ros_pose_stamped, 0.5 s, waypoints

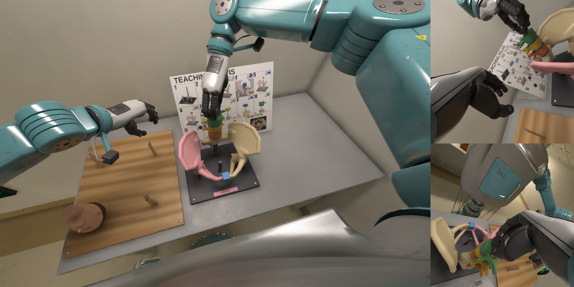R 465 -104 268, -5 3 -100, -79 61 5, 24, tips 16 27 124, 24 67 125, 6 66 125. L 500 100 220, 31 -11 -95, -66 69 -29, 32, tips 15 -23 125, 23 -70 126, 7 -70 125. Base. Head -15 55. Camera 143 -19 577, 55 -15 -82, -26 -97 0
right_pose: {position: {x: 0.4655, y: -0.1044, z: 0.2681}, orientation: {x: 0.439, y: -0.898, z: -0.022, w: 0.015}}
right_gripper: {position: 0.0244}
right_thumb: {thumb_x: 0.0156, thumb_y: 0.0270, thumb_z: 0.1243}
right_index: {index_x: 0.0238, index_y: 0.0666, index_z: 0.1253}
right_middle: {middle_x: 0.0062, middle_y: 0.0662, middle_z: 0.1247}
left_pose: {position: {x: 0.4997, y: 0.0999, z: 0.2197}, orientation: {x: -0.378, y: 0.911, z: -0.109, w: 0.122}}
left_gripper: {position: 0.0318}
left_thumb: {thumb_x: 0.0148, thumb_y: -0.0234, thumb_z: 0.1246}
left_index: {index_x: 0.0235, index_y: -0.0704, index_z: 0.1258}
left_middle: {middle_x: 0.0065, middle_y: -0.0700, middle_z: 0.1252}
base: {forward: 0.0000, left: 0.0000, turn_left: 0.000}
head: {pan: -0.260, tilt: 0.962}

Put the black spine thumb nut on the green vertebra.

right_pose: {position: {x: 0.4655, y: -0.1044, z: 0.2641}, orientation: {x: 0.427, y: -0.904, z: -0.021, w: 0.014}}
right_gripper: {position: 0.0105}
right_thumb: {thumb_x: 0.0166, thumb_y: 0.0390, thumb_z: 0.1212}
right_index: {index_x: 0.0228, index_y: 0.0600, index_z: 0.1231}
right_middle: {middle_x: 0.0061, middle_y: 0.0606, middle_z: 0.1228}
left_pose: {position: {x: 0.4991, y: 0.0997, z: 0.2200}, orientation: {x: -0.379, y: 0.910, z: -0.109, w: 0.124}}
left_gripper: {position: 0.0315}
left_thumb: {thumb_x: 0.0149, thumb_y: -0.0232, thumb_z: 0.1246}
left_middle: {middle_x: 0.0065, middle_y: -0.0707, middle_z: 0.1255}
base: {forward: -0.0004, left: 0.0001, turn_left: 0.000}
